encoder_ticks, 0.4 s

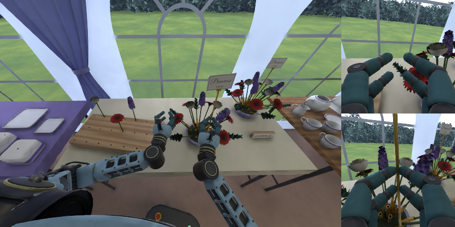R joints -2 14 -44 118 110 53 -23, 507 -79 267, 100 -6 3, -7 -100 5, 2, tips 19 -10 132, 19 8 132, -19 10 131, -19 -9 132. L joints 13 38 -56 126 130 70 -6, 503 135 254, 99 7 -7, 8 -99 9, 16, tips 19 16 131, 19 -16 131, -19 -16 131, -19 16 131. Torso joints 741. Base. Camera 130 20 683, 67 17 -72, 24 -97 0
2024,2205,1549,3396,3300,2647,1784,2,19,-10,132,19,8,132,-19,10,131,-19,-9,132,2199,2482,1407,3481,3522,2839,1985,16,19,16,131,19,-16,131,-19,-16,131,-19,16,131,741,0,0,2048

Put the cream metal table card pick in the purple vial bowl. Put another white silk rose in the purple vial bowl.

2161,2091,1584,3209,3354,2625,1812,0,19,-5,129,18,1,130,-20,5,129,-20,-4,130,2199,2482,1406,3483,3521,2839,1984,17,19,16,131,19,-17,132,-19,-16,131,-19,16,131,742,0,0,2048
